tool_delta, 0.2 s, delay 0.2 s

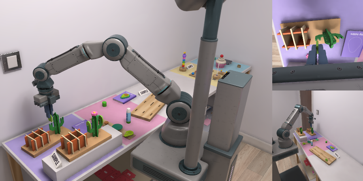R -402 683 1088, 1 100 0, 58 0 82, 4. Base. Camera 831, 1 45 90, 100 -2 0

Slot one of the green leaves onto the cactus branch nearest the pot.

R507502509500501500496
